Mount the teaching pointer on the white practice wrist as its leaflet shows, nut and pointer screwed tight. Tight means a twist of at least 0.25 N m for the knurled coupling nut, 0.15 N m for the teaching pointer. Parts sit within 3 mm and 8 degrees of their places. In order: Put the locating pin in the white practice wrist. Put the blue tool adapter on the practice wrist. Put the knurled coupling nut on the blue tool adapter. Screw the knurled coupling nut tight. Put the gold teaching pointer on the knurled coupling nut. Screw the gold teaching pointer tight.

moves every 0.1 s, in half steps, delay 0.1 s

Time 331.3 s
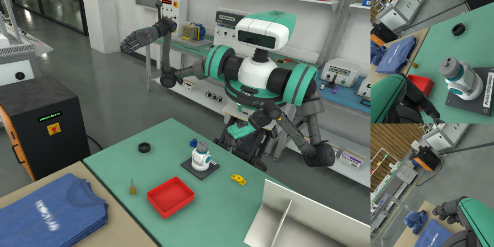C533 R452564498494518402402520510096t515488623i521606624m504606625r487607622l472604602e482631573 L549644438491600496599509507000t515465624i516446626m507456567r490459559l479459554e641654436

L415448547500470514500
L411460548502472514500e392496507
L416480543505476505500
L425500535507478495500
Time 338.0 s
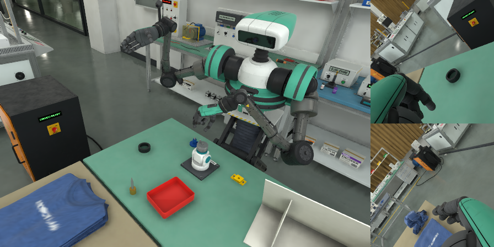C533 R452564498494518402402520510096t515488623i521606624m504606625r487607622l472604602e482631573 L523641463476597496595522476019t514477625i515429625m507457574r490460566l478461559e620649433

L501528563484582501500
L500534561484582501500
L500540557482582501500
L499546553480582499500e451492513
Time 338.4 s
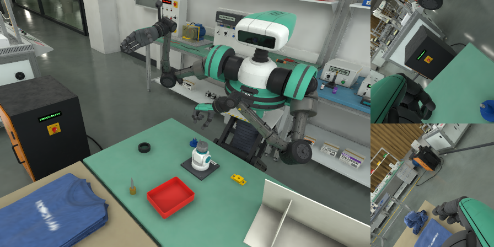C533 R452564498494518402402520510096t515488623i521606624m504606625r487607622l472604602e482631573 L522647476473596498565517426019t515477625i515429625m507457574r490460566l478461559e616647432

L498550547483582495500e440488518
L497552541484580489500e430482520
L497546531485570486500
L498542521488558488500
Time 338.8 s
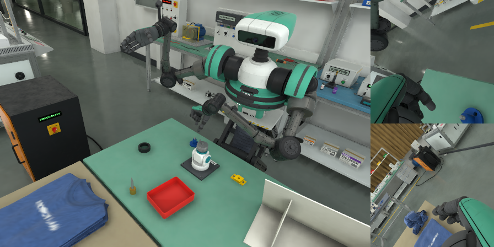C533 R452564498494518402402520510096t515488623i521606624m504606625r487607622l472604602e482631573 L522657486476597501514504401019t515477625i515429625m507457574r490460566l478461559e605644435

L498532513490542492500
L501524506493530493500
L500512502495516497500
hold
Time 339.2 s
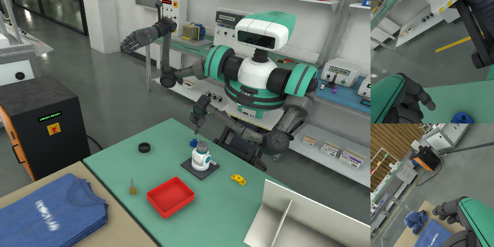C533 R452564498494518402402520510096t515488623i521606624m504606625r487607622l472604602e482631573 L522664489483598501481497402019t515477625i515429625m507457574r490460566l478461559e595641439

hold
hold
L496514501500500490500
L490530502501498480500
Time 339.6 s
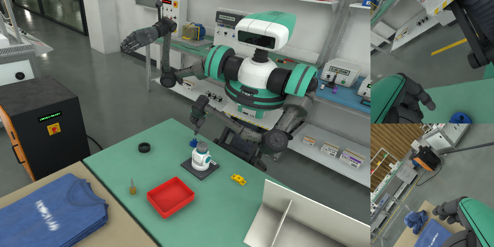C533 R452564498494518402402520510096t515488623i521606624m504606625r487607622l472604602e482631573 L522666489486599501478497402019t515477625i515429625m507457574r490460566l478461559e594640440

L487546504500498478500e473492521
L489554504499500480500e477484510
L494550503498500488500e484480499
L498538500499500494500e492484491
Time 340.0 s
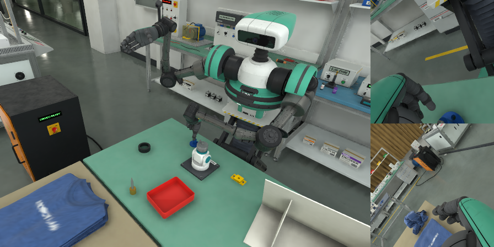C533 R452564498494518402402520510096t515488623i521606624m504606625r487607622l472604602e482631573 L520676490500600500479500402019t515477625i515429625m507457574r490460566l478461559e589638442

L500524498e499490494
L500516498
hold
hold
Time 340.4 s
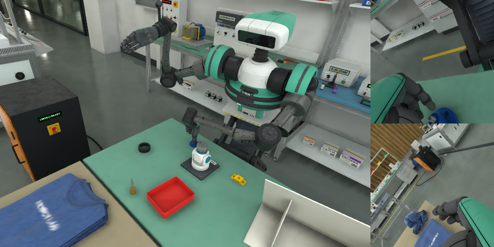C533 R452564498494518402402520510096t515488623i521606624m504606625r487607622l472604602e482631573 L520680490500600500479500402019t515477625i515429625m507457574r490460566l478461559e589636441

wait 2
Lt500494500i500505500
hold
Lt500494500i500506500
Lt500495500i500506500
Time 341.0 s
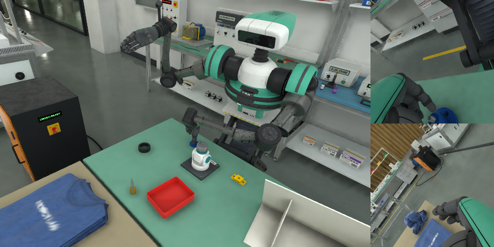C533 R452564498494518402402520510096t515488623i521606624m504606625r487607622l472604602e482631573 L520680490500600500479500402013t515473625i515432626m507457574r490460566l478461559e589636441

Lt500495500i500506500
Lt501495500i501506500
Lt501497499i501504499
Lt501491497i502509497m500500499r500500498l501500499
